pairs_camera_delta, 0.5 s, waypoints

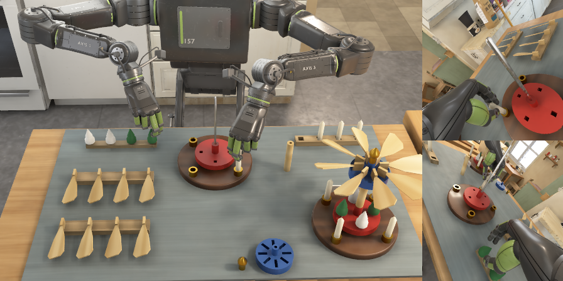R -170 -38 1450, 0 75 66, 52 56 -64, 32, tips 14 23 124, 24 70 126, 6 70 125, -10 40 66, -21 39 60. L 74 31 1333, -3 77 64, 47 -55 68, 5, tips 15 -38 124, 24 -57 125, 6 -58 124, -10 -42 56, -22 -42 51. Base. Camera 1008, 0 -75 -66

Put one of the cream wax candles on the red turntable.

R: position x=-2 y=+17 z=+12 rotation rx=+0.0 ry=-0.3 rz=+0.4 grip=-1 thumb thumb_x=+0 thumb_y=-1 thumb_z=+0 middle middle_x=+0 middle_y=+0 middle_z=+0 ring ring_x=+0 ring_y=+0 ring_z=+0 little little_x=+0 little_y=+0 little_z=+0 | L: position x=+0 y=+10 z=+9 rotation rx=+0.3 ry=+0.1 rz=-0.2 grip=-5 thumb thumb_x=+1 thumb_y=-12 thumb_z=-4 index index_x=-1 index_y=+6 index_z=-2 middle middle_x=+0 middle_y=+5 middle_z=-2 ring ring_x=+0 ring_y=+0 ring_z=+0 little little_x=+1 little_y=+1 little_z=+0 | base forward=+0 left=+0 turn_left=+0.0
